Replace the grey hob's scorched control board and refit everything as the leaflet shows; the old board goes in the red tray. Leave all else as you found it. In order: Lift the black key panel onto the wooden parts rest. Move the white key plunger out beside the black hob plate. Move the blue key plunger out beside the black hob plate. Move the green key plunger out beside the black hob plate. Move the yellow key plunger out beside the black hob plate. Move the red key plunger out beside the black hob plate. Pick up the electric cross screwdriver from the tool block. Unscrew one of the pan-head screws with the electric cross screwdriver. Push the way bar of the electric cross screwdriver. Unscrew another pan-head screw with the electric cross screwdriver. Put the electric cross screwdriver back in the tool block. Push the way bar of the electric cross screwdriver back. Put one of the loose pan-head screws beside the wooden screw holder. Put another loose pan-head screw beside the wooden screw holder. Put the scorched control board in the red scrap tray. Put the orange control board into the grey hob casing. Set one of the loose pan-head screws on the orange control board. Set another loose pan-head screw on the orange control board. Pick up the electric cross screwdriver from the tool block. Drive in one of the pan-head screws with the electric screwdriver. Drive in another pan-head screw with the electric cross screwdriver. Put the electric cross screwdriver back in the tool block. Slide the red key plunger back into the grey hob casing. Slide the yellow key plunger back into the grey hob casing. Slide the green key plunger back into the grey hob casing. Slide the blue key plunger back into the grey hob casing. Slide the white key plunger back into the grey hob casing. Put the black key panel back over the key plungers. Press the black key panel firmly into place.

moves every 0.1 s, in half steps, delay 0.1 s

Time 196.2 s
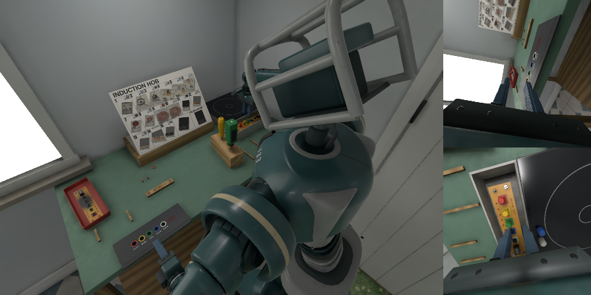C543 R532667498500600500438500579024e594603454 L442673324439514578508599489030e451610236

R483510562
R492528532
R498528511
R498516502
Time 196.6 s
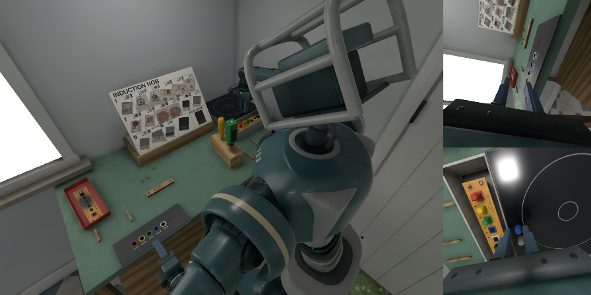C543 R529670509500600499438501579024e581605455 L442673324439514578509599489030e451610236

R500504500
hold
hold
R500500500500500500476
hold
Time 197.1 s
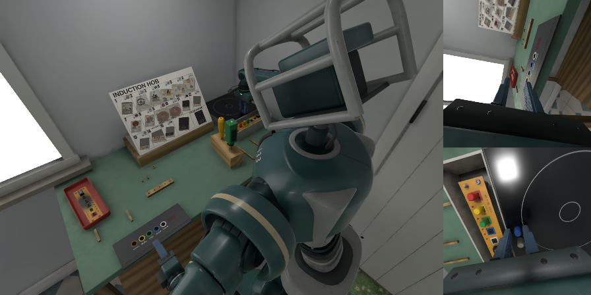C543 R529671509500600500438500579024e581606455 L442673324439514578508599489030e451610236

hold
hold
hold
hold
R505494495
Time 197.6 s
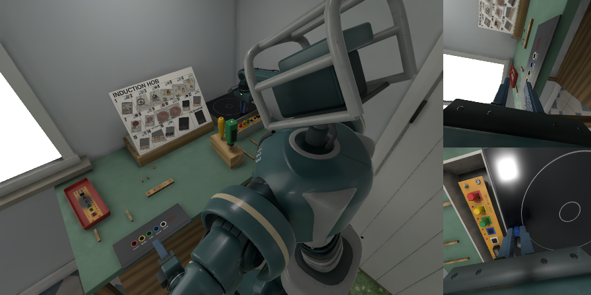C543 R529671509500600500438500579013e581606455 L442673324439514578508599489030e451610236

R511486484e530484498
R528484464
R546490442
R548506442
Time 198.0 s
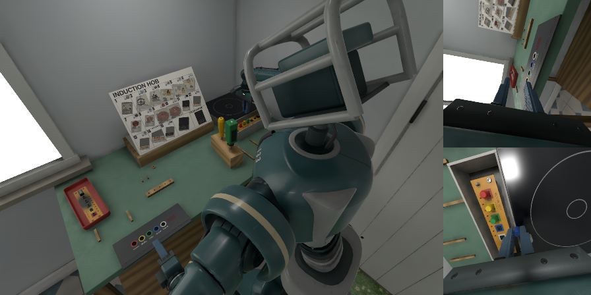C543 R534669503500600500438500578013e588604455 L442673324439514578509599489030e451610236

R531524459
R515534481
R505532495
R502520500
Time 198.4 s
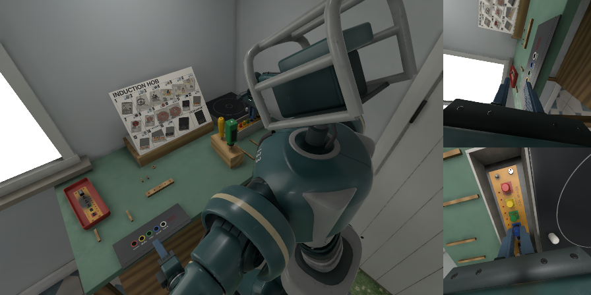C543 R540674496500600500438500579013e600604453 L442673324439514578509599489030e451610236

hold
hold
hold
R500502500500500500511
hold
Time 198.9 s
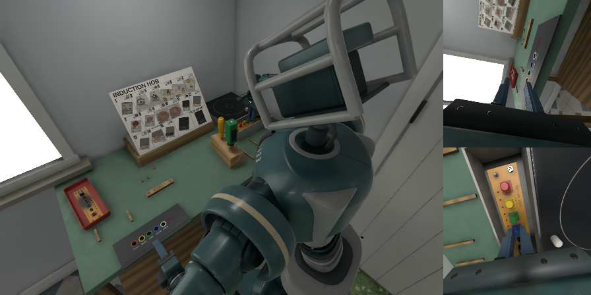C543 R540676496500600500438500578013e600605453 L442673324439514578508599489030e451610236

hold
hold
R500488500
R500468500
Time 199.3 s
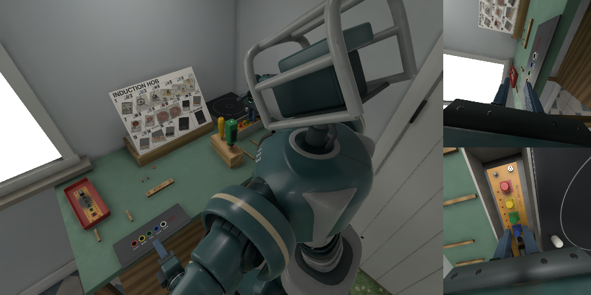C543 R540676496500600500438500578024e600605453 L442673324439514578508599489030e451610236

R495456517
R487458547
R479472569e434490515
R478492578e417496512
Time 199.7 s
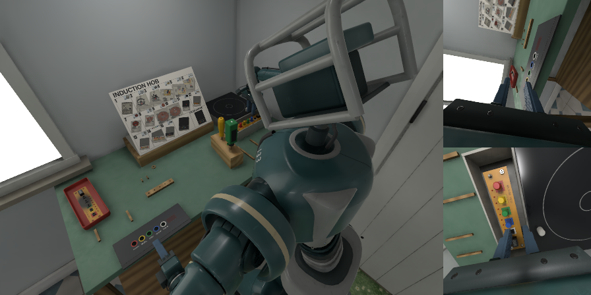C543 R538667503500600500438500579024e596604453 L442673324439514578508599489030e451610236

R483510562
R492528530
R498528511
hold
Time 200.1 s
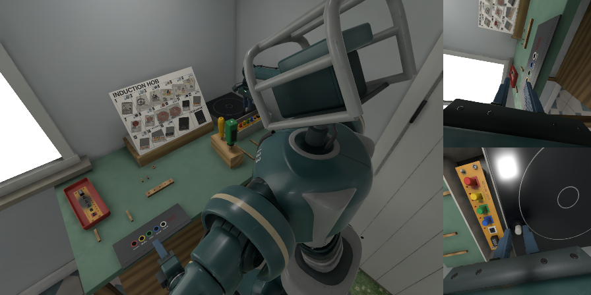C543 R535670513500600499438501579024e582605455 L442673324439514578509599489030e451610236

hold
hold
hold
R500502500500500500476
hold
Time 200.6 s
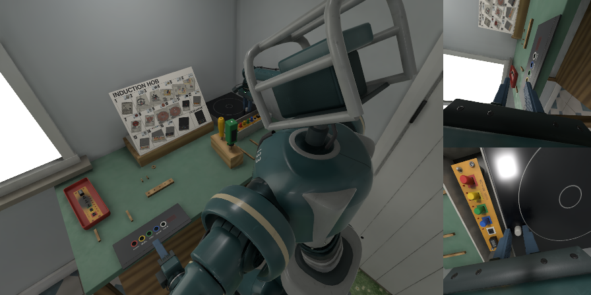C543 R535671513500600500438500579024e582605455 L442673324439514578508599489030e451610236

hold
hold
hold
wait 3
R503494495
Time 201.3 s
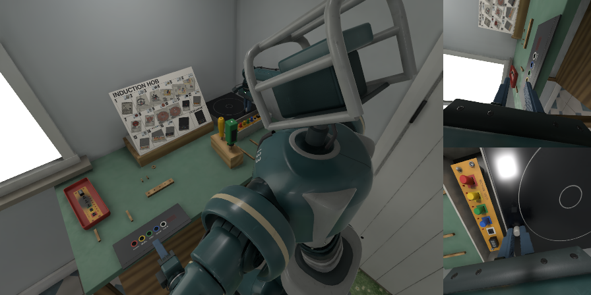C543 R535671513500600500438500579013e581606455 L442673324439514578508599489030e451610236

R511484486
R528482466
R548490442
R549508440
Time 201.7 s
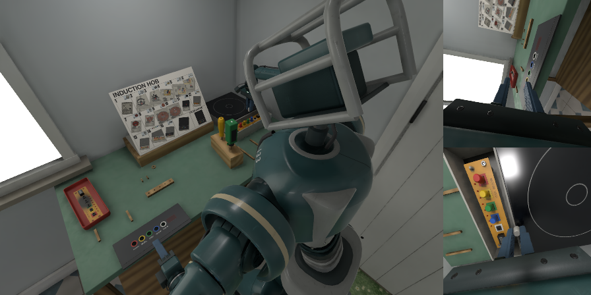C543 R539669508500600500438500578013e589604455 L442673324439514578509599489030e451610236

R531526459
R513534481
R505530495
R502520500
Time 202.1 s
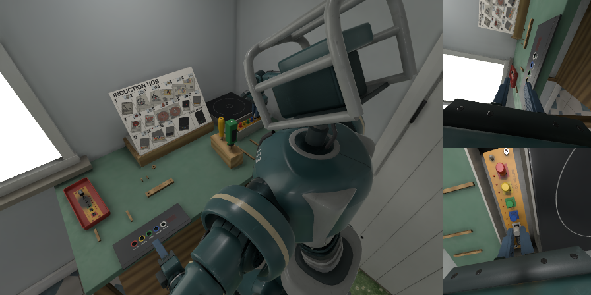C543 R545674500500600500438500578013e601605452 L442673324439514578509599489030e451610236

hold
hold
R500500500
hold
R500500500500500500513 L498508502502500502500
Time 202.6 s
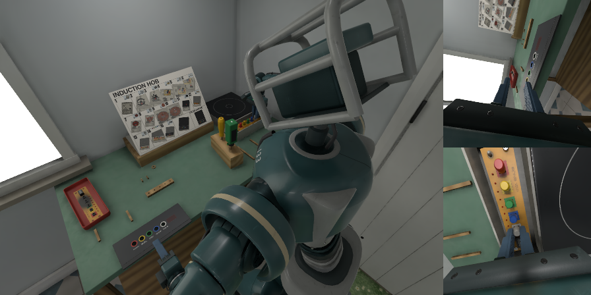C543 R545676500500600500438500578013e601606452 L442673324439514578508599489030e451610236

L497522507505500503500
R500492500 L496540509509500506500
R500476500 L492556514512500510500
R496454499504500501500e510480498 L489556518512500510500e517578513
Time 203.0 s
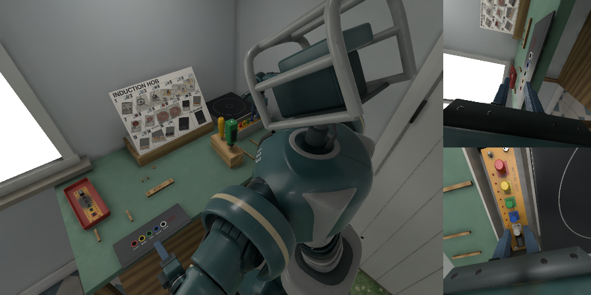C543 R545674500500600500438500578026e601605452 L441679326438508578505600494030e452618236

R485434497507500505500 L488540521510500508500
R473422497512502510500 L484522521505500505500
R460422495517500515500 L484510521
R454422495521500516500 L487502517
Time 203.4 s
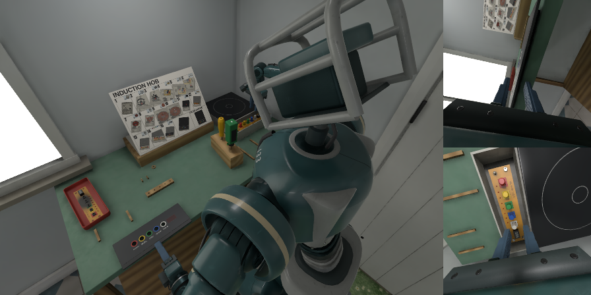C543 R541660500495600507439491578026e604601451 L438687330438499579499600500030e455631239

R454424493522500518500 L493500507
R460434493519500515500
R473452497514500510500
R481472498507500507500
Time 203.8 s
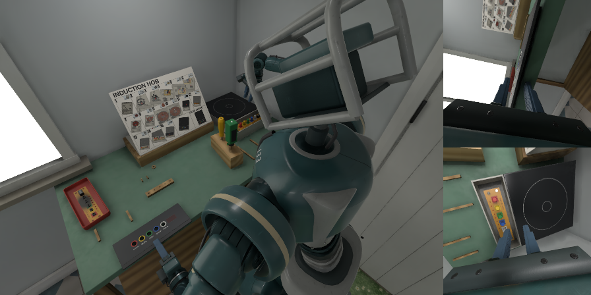C543 R532644498483596522441472576026e607599450 L437687332438500579499600500030e455632239

hold
R498498500
hold
hold
L500500500500500500470
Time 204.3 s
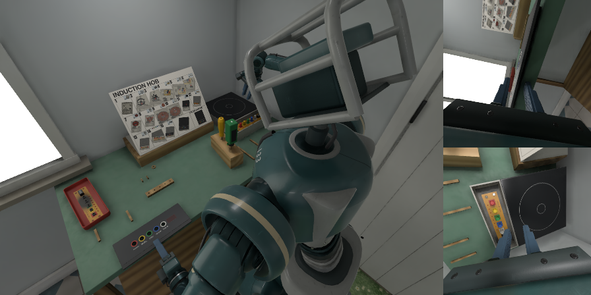C543 R530642498481595524441469575026e607598450 L437687332438500579500600500030e455632239

hold
hold
hold
hold
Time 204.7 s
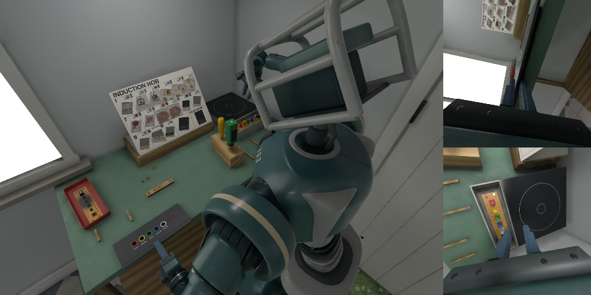C543 R530642498481595524441469575026e607598450 L437687332438500579500600500006e455632239

hold
R491498494500498502500
R475492485502496502500
R452486473503492504500e481488506
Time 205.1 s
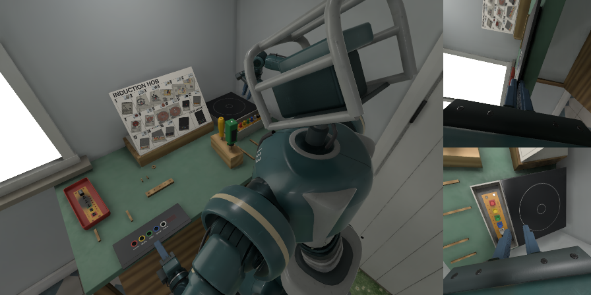C543 R529642498480595524441469575026e607598450 L437687332438500579500600500004e455632239

R431480458503488506500
R417476449503486507500 L500494500
R412476446505486507500 L500480500
R412476446505486507500 L499458504
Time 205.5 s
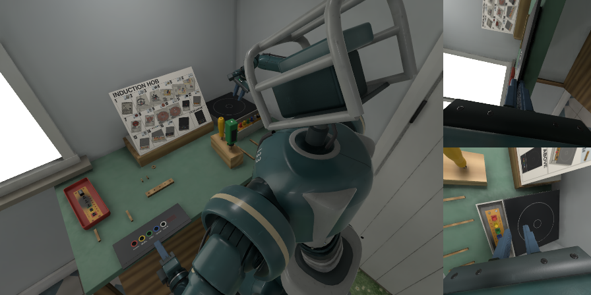C543 R515638489475594525437465569026e601596452 L437687332438500579500600500004e455632239

R412476446503486507500e443482509 L500438512
R413474448503486507500 L501432535502496502500
R413474448505486507500 L501440567502494502500
R410476446505486507500 L501446589500492500500
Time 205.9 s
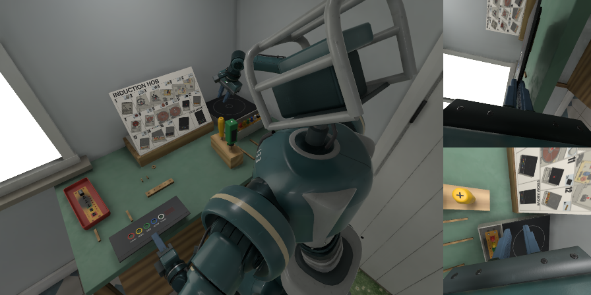C543 R496632478468591525432459561026e588593454 L437675335437500578500600500004e453626238

R410476446503486507500 L502450595500490500500
R412474446503486507500 L504452595502488500500
R412474446503486507500e431482491 L504454595502486500500e507592576
R412474446503484507500e432480487 L510450594500484502500
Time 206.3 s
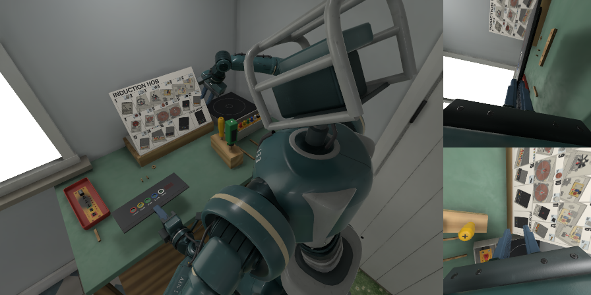C543 R477627466460588525428454552026e573590454 L437664355431500572500600500004e454641247

R412474446505484507500 L515444589500484502500
R412474446505486507500 L522436581500486500500
R412474446503486507500 L524428573500486500500
R412476446503486507500 L529422568500488502500
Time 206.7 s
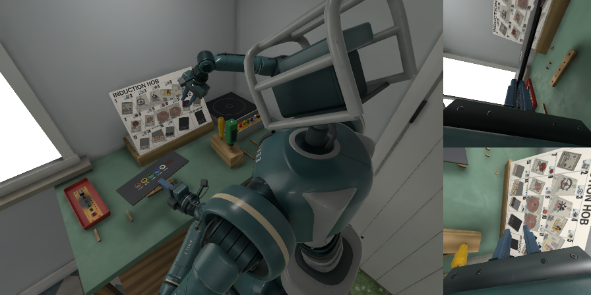C543 R457621454453586523425448541026e557587450 L440652375423500563500600500004e457660269

R412476446505486507500e430486465 L531418563500490502500e512526624
R414474445506486509500e431486458 L530416559500492502500e510510624
R414474445506486509500e430490454 L529416557502494502500e514500624
R412474446503486507500e429494447 L529414556502496502500e517488621
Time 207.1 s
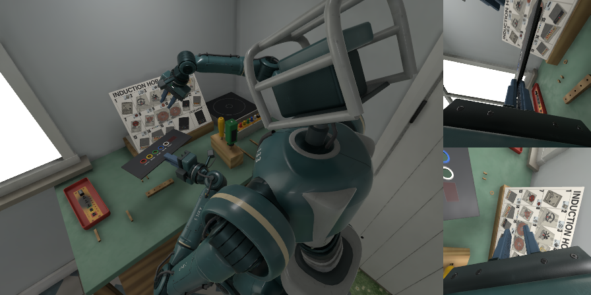C543 R438616441447582520424443531026e541584442 L446634389418500557500600499004e460667297

R414474447503486507500e430494442 L529414554500496500500e518476617
R426478453505488507500 L526424548500496500500
R445484466503492506500 L519442537
R466488480503494504500 L512464522502498502500
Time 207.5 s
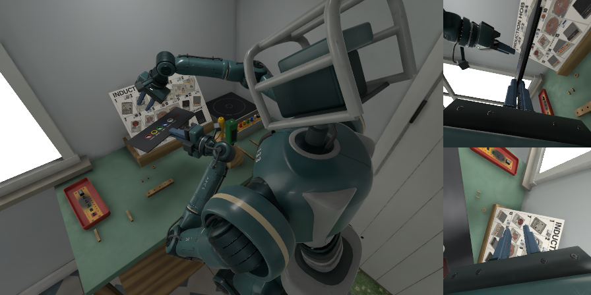C543 R420611430441579517424439522026e525583429 L452617401415501553500600499004e465663323

hold
R498498498500500502500
hold
hold
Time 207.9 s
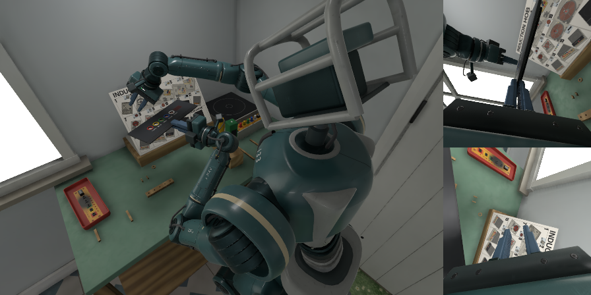C543 R415609427439578516424437519026e522583425 L454612403415500553500600500004e466661328

hold
hold
B500498493
B501495482
B502491469
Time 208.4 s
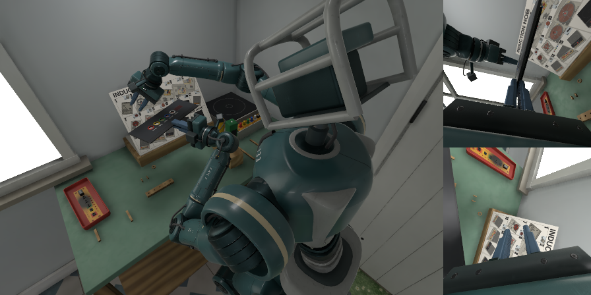C543 R417609429440578517425437520026e523583426 L455612405416500554500600500004e466661329

B502487457
B502484446
B502482438
B503480431
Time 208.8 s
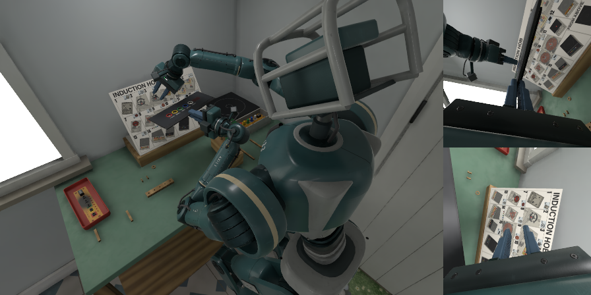C543 R436609452442578525429437531026e538583433 L471612423424500565500600500004e470661344

B503479427
B503479426
B502479426
B502479430
